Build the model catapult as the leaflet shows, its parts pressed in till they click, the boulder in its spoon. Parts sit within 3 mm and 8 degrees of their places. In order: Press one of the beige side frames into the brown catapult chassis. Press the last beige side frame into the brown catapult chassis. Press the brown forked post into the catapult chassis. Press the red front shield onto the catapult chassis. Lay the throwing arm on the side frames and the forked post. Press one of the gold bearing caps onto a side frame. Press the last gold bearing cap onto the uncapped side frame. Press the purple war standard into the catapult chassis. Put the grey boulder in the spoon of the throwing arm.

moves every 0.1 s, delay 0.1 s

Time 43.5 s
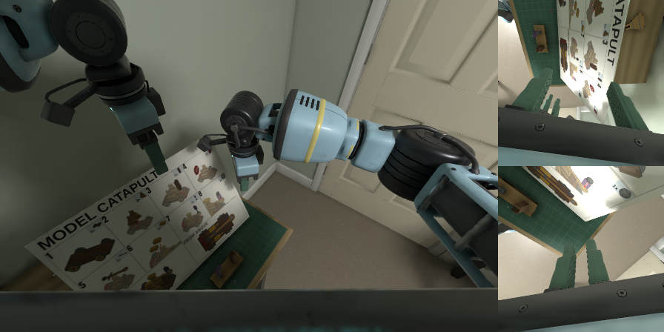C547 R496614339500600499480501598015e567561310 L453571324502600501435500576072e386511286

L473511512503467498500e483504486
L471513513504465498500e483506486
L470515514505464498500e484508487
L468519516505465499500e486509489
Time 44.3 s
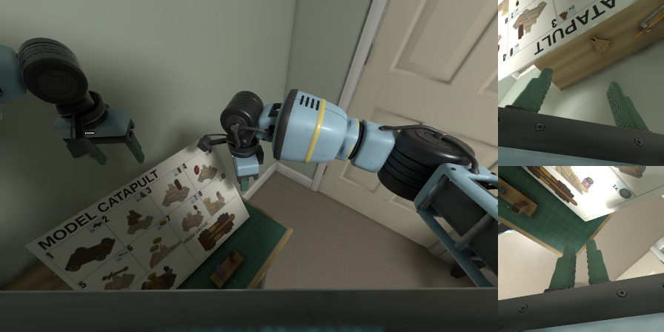C547 R496614340500600499480501598015e567561310 L425588338497598517401500484072e373518277

L472548518505469502500e499525509
L477551514504467502500e504529514
L481555509502466501500e509526517
L485557506501466500500e513524519
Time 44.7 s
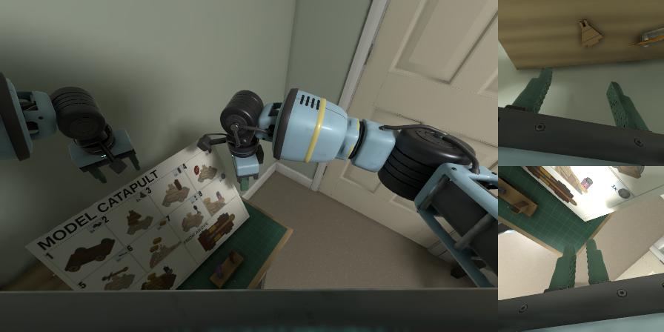C547 R496614339500600499480501598015e567560310 L413609345485597519420500440072e373528281

L487555505501466500500
L488552503500469500500
L490548502500474500500e511533512
L492540502501481500500e508530507
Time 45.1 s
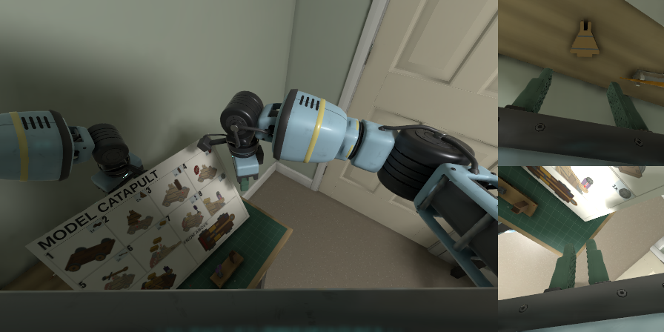C547 R496614340500600499480501598015e567561310 L407633347478597510458500409072e379540289

L493532501501488500500
L495522502
L497517501500499500500
L498509500
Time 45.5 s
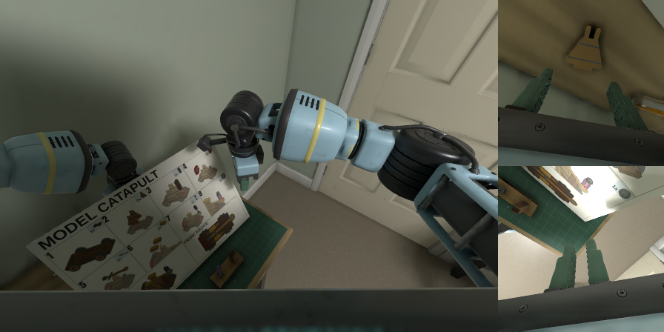C547 R496614340500600499480501598015e567560310 L404646348476597507473500404072e382550291

hold
hold
hold
L499506500
L499512500
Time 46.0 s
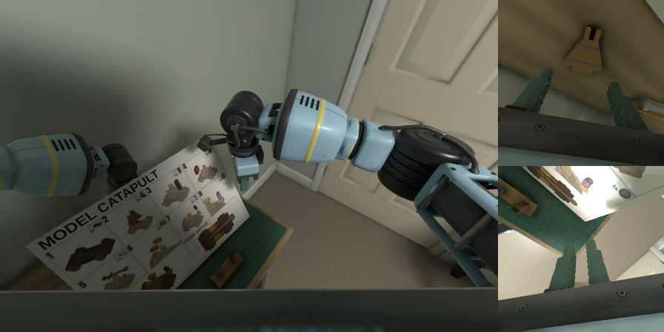C547 R496614340500600499480501598015e567561310 L404648348476597507473500404072e383552291

L500515500
L500515500
L500513500
L499509500
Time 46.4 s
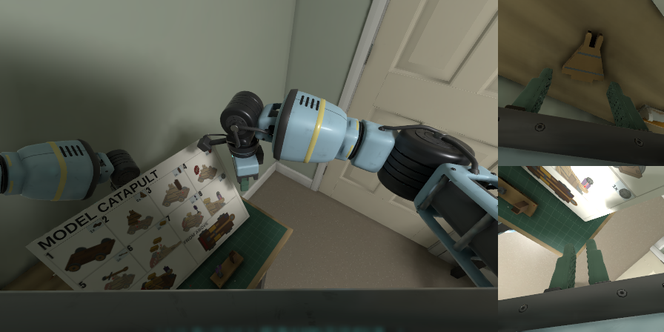C547 R496614339500600499480501598015e567561310 L404654348476597507473500404072e384555292

L500504500
hold
hold
hold
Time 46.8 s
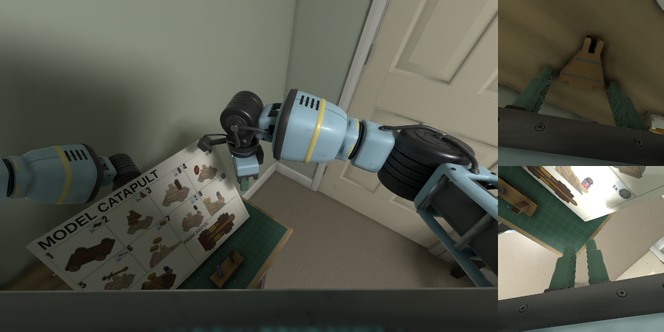C547 R496614340500600499480501598015e567561310 L404656348476597507473500404072e385557292

L500500500500500500460
L500500500500500500460
L500500500500500500460
L500500500500500500490
L500500500500500500490
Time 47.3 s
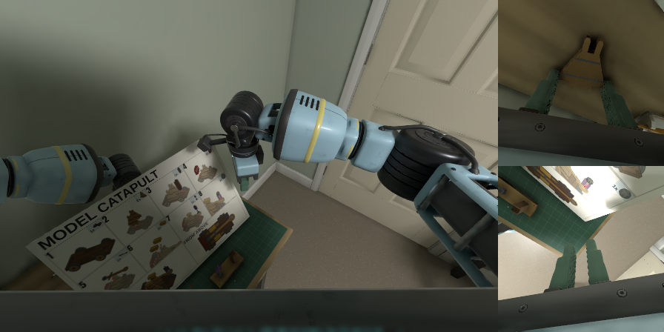C547 R496614340500600499480501598015e567561310 L404656348476597507473500404055e385557292

L500500500500500500490
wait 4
R501498499497504500510 L500490500
R502496498494509499500 L500479500
R503494497491514499500 L504471503499498500500e496482500
R504492496488519499500 L510466505499496499500e500480503
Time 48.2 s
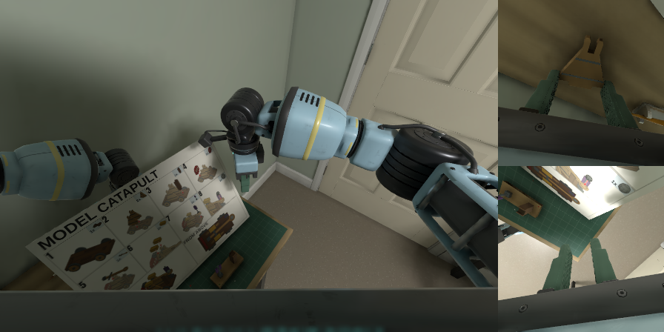C547 R497613339500600493489507599025e566560310 L404650348476597507473500404055e383554291

R505490495485524500500 L519457508499493499500
R505487495483528502500 L524449511499491498500
R504488495482529505500 L528447511499491498500
R503488496482529507500 L530446512500490497500e512476509
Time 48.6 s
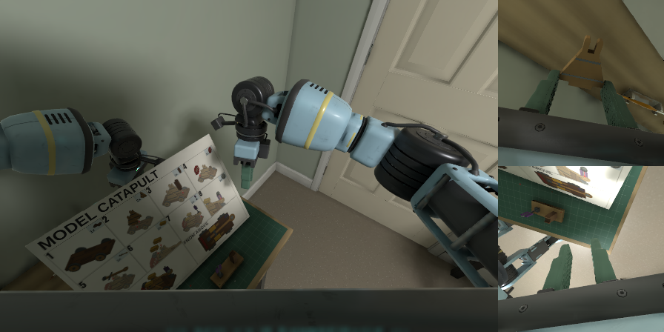C547 R499608337491595471526530592025e566561310 L413630352478598503484500401055e385545293

R502487496483529508500 L532446512500490497500e515476510
R502486497484529510500 L532447512499490496500e517478510
R502486498486528511500 L534449510499492494500e516479508
R501487499488526511500 L536449508500494492500
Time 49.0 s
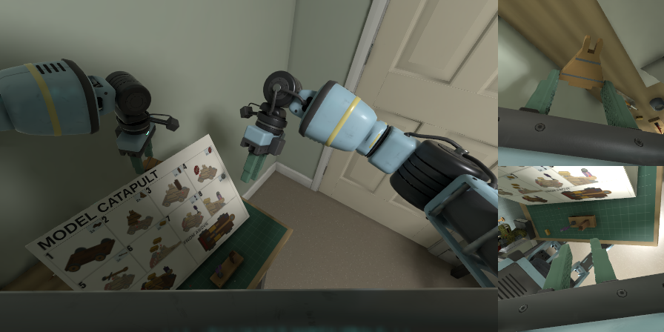C547 R499602335463583459555556562025e575566307 L427606357484599500498500400055e391535297

R499491499491521510500 L539450503500497489500
R496496498494516509500 L542454498500501486500
R492503497496511506500 L542462492499506483500
R490508495498506504500 L541473486499510480500e495497497
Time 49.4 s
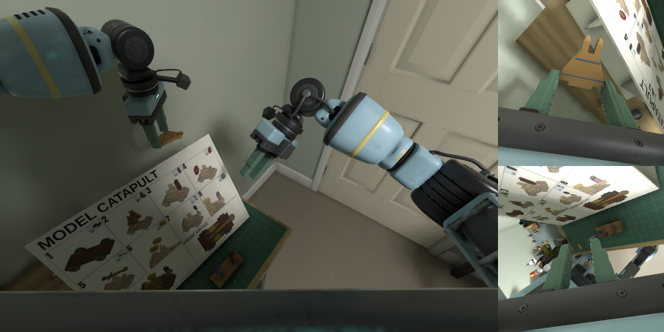C547 R498599335440571464561570537025e585573303 L445585358502600500500500400055e395528299

R489510494 L538487481499507480500e491503495
R491510495500501500500 L536500477499501482500e488510495
R494506497 L535516473499494485500e485515493
L534531470499488487500e484519493
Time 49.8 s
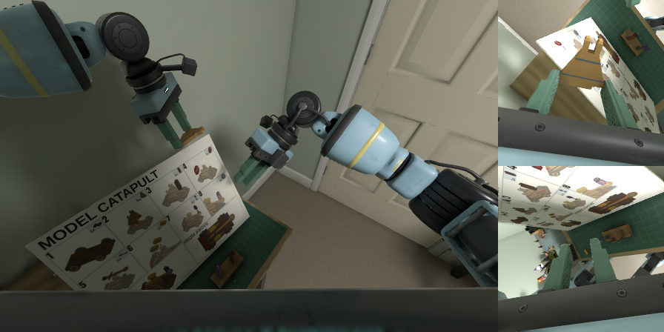C547 R494603332437570465561572534025e586576301 L462581349529596498494500400055e392529297

L530539470501482489500e485518492
L525546470501478492500e489518494
L522546472501478494500e494516497
L519543475501480495500e500516501
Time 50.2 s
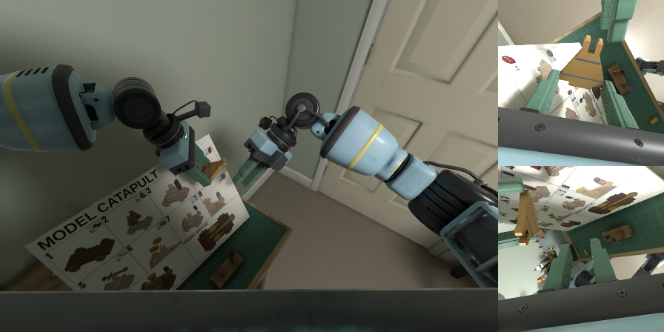C547 R494603332437570466561572534025e585577301 L474599336542590509522500402055e386536294

L516536480501483495500e502516502
L513529482501487496500
L510523484500492499500
L507517488500495500500
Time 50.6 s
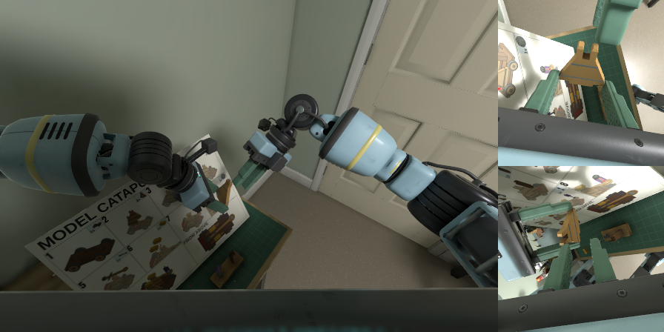C547 R494604332438570465561571534025e585577301 L481614327544587521545499411055e386543295

L503508497501496499500
hold
L499500500500500500500
hold
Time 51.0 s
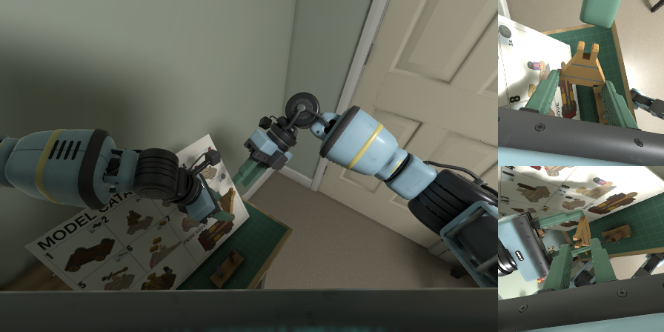C547 R494603332437570465561572534025e585577301 L482617326544587524549500413055e387547295

hold
R499500499501499495500
R496500498502498490500
R493499497503497486500
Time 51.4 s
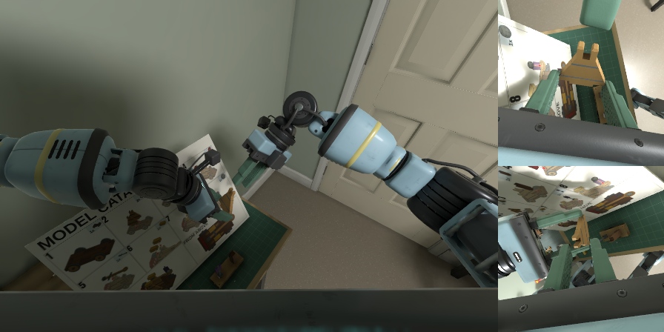C547 R493603332441573466564568535025e584576301 L482617326543587524549500413055e387547295

R493500496503496484500
R494502496503497485500
R495505496503498489500
R494512495502499494500
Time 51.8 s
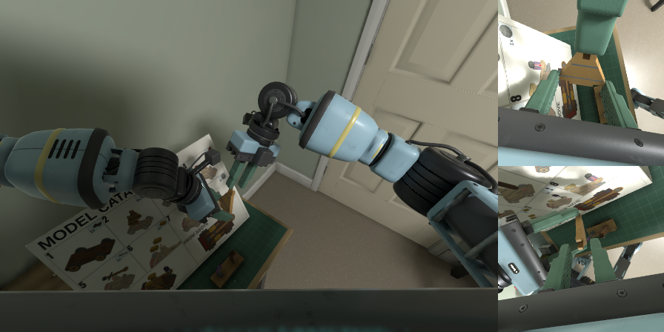C547 R491604330460586467575551541025e577569306 L482617326544587524549500413055e387547295

R492517493
R493517493
R495511495
R497506498500500500500
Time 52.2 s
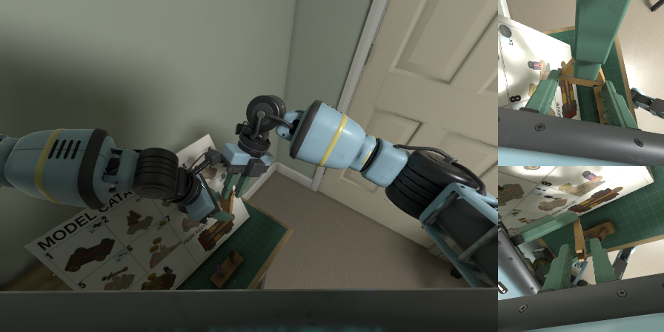C547 R488610328463587468577548542025e574570306 L482617326544587524548500413055e387547295

hold
hold
R500500500500500500475
hold
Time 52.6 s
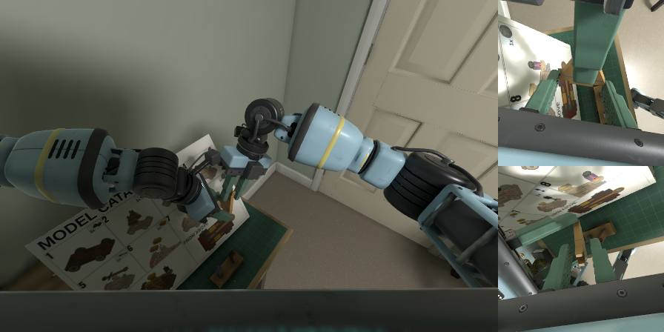C547 R487611327463587468577548542025e573571306 L482617326544587524548500413055e387547295

hold
hold
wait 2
L500500500500500500517
hold
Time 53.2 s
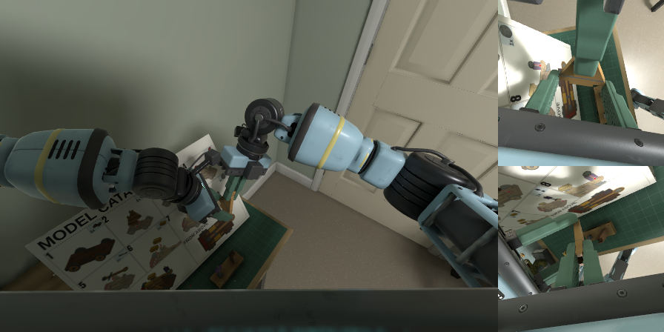C547 R487611327463587468577548542007e573571306 L482617326544587524549500413055e387547295

hold
hold
hold
hold
R502496502 L498496499
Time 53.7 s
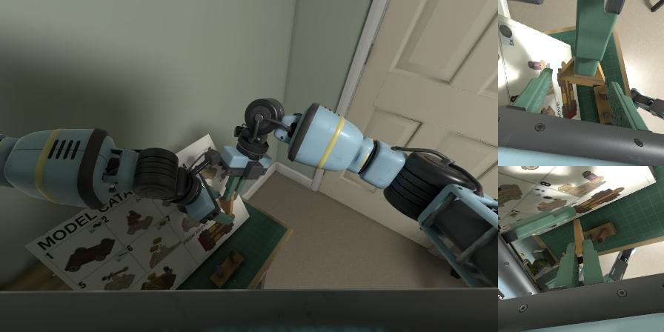C547 R487611327463587468577548542007e573571306 L482617326544587524549500413072e387547295

R505488504 L494488497
R505480505 L487479495498500504500
R503475502 L479471495495500509500
R500471499 L472467497492500515500
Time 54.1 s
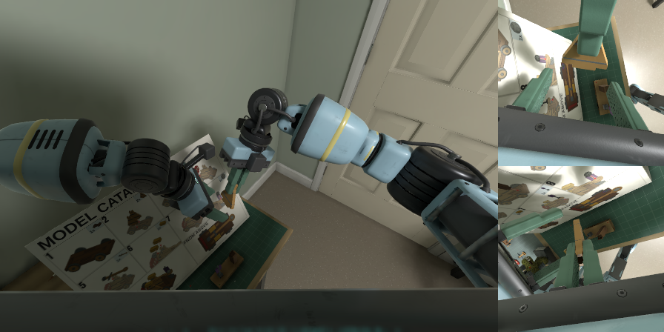C547 R489605329463587468577548542007e574569307 L478610324540589522549500413072e385544294

R497471497 L467466498489500521500
R496474496 L468468498488500522500e511465503
R496481497 L472472498489500519500e511471503
R497489498 L478479498492500515500e510480503
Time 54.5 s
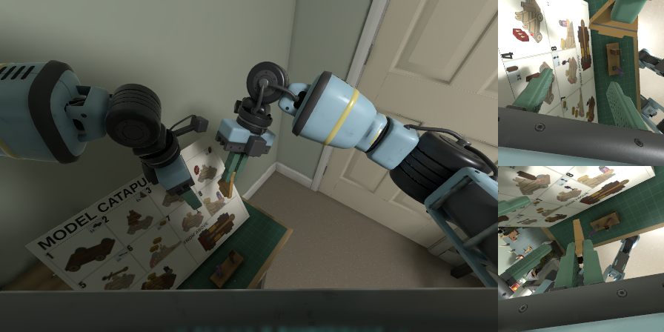C547 R488593328463587468577548542007e573563309 L465595323514599508549500413072e386529293

R499496499 L484486499494500511500e508487502
L491490500496500507500
hold
L499501500
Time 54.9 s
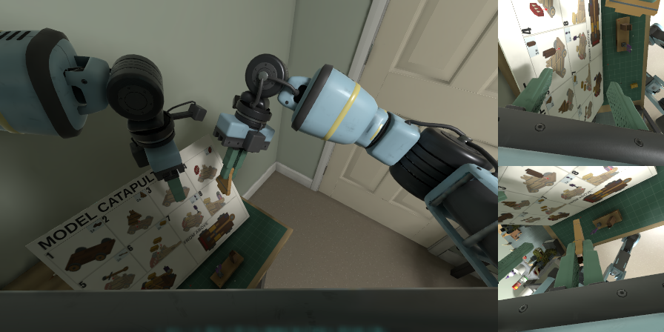C547 R487591328463587468577548542007e573561309 L459589323500600500549500413072e389523294

hold
hold
hold
B499500500
B493502503
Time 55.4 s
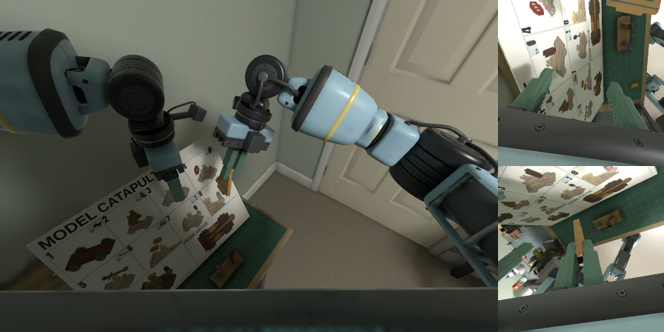C547 R487591328463587468577548542007e573561309 L459590323500600499549500413072e390523294

B483504509
B471507515
B459509520
B450511524
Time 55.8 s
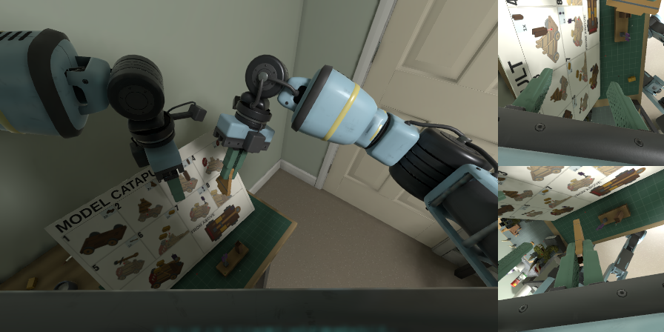C547 R487592327463587467577548542007e574561310 L459590322499600499549499413072e390523296

B444513527
B440514529
B439514530
B440513530
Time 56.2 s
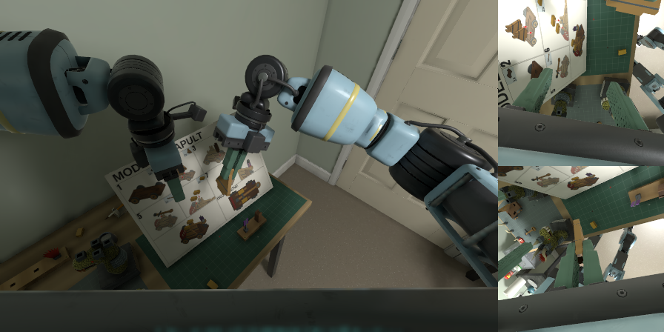C547 R487591328463587468577548542007e575561311 L459590323500600499549500413072e391523298

B444512528
B450511524
B459509520
B469507515
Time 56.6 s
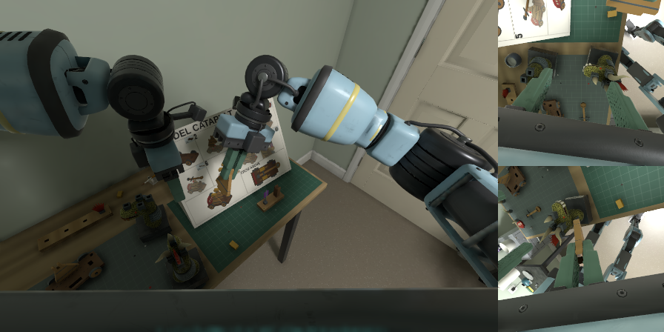C547 R487591328463587468577548542007e574561312 L459590323500600500549500413072e391523298

B481505510
B493502505
B499502507
B500505516
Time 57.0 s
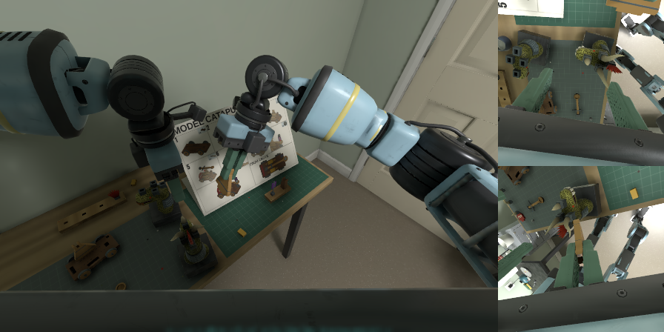C547 R487591328463587468577548542007e573561310 L459590323500600500549500413072e390523295

B499510529
B498514541
B497517552
B496520560
